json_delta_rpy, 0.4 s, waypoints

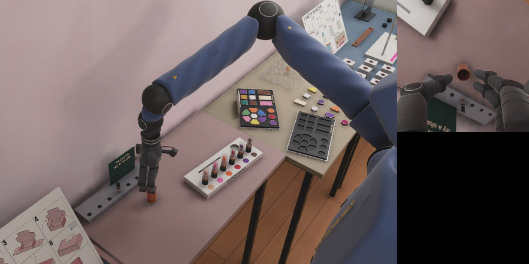R 755 49 95, -1 4 -100, -41 91 4, 45, tips 0 -34 176, 15 34 177, -15 34 178. Camera 105 819 1211, 39 -64 -66, -83 -56 4

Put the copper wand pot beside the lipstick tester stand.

{"arm": {"position": {"x": 0.8, "y": 0.6, "z": -36.4}, "rotation": {"roll": 0.1, "pitch": -0.6, "yaw": 0.1}, "thumb": {"thumb_x": 0.0, "thumb_y": -0.1, "thumb_z": 0.0}, "index": {"index_x": 0.0, "index_y": -0.2, "index_z": 0.0}, "middle": {"middle_x": 0.0, "middle_y": 0.1, "middle_z": 0.0}}}
